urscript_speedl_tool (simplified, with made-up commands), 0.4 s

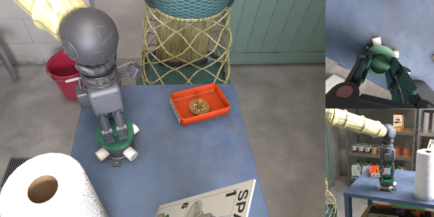R -112 470 341, 0 100 0, 32 0 -95, 42. Camera 555, 0 77 64, 100 0 0

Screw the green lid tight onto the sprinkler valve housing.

speedl(in_tool([0.000, -0.001, 0.001, 0.01, 0.00, 1.95]), a=5)
rq_move(180)
